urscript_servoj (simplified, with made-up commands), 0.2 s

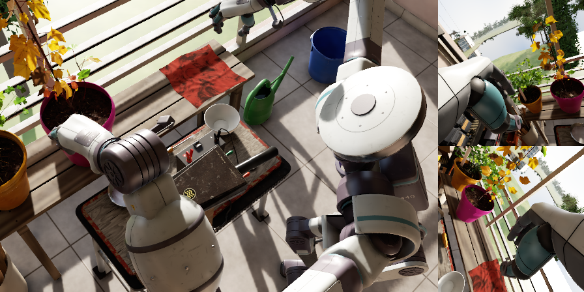R joints 62 108 10 135 91 -85 44, 480 -413 623, 8 -24 -97, 99 -7 10, 48, tips 22 23 153, 30 91 155, 6 91 155. L joints 143 47 -61 89 92 -83 25, 751 194 818, 17 -24 -96, -88 40 -26, 48, tips 22 -23 153, 30 -91 155, 6 -91 154. Torso joints 362. Camera 500 687 1633, -1 -55 -84, -100 -7 6
right: servoj([1.0755, 1.8847, 0.1800, 2.3601, 1.5844, -1.4852, 0.7634])
right: rq_move(153)
right: set_thumb([0.022, 0.023, 0.153])
right: set_index([0.030, 0.091, 0.155])
right: set_middle([0.006, 0.091, 0.155])
left: servoj([2.4968, 0.8206, -1.0595, 1.5503, 1.6112, -1.4514, 0.4359])
left: rq_move(152)
left: set_thumb([0.022, -0.023, 0.153])
left: set_index([0.030, -0.091, 0.155])
left: set_middle([0.006, -0.091, 0.154])
set_torso([0.362])

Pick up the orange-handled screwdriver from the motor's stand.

right: servoj([1.1489, 1.8155, 0.1160, 2.3733, 1.5700, -1.5168, 0.7128])
right: rq_move(172)
right: set_thumb([0.022, 0.032, 0.152])
right: set_index([0.030, 0.084, 0.154])
right: set_middle([0.006, 0.088, 0.154])
left: servoj([2.4754, 0.8336, -1.0468, 1.5622, 1.6213, -1.4257, 0.4104])
left: rq_move(163)
left: set_thumb([0.022, -0.029, 0.152])
left: set_index([0.030, -0.086, 0.154])
left: set_middle([0.006, -0.089, 0.153])
